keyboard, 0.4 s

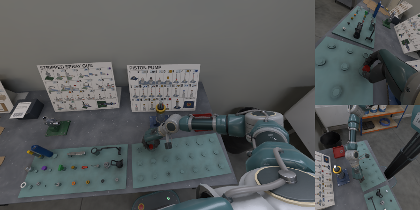R -35 751 248, -2 98 -21, -99 0 12, 16, tips 15 33 123, 24 62 125, 7 65 125, -10 40 62, -21 40 55. Base. Head -15 55. Camera 784, 0 82 57, 100 0 0

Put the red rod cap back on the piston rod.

> r10 x15 thumb -1 -9 5 index 0 4 2 middle 0 4 2 ring 0 1 -4 little 0 0 -2
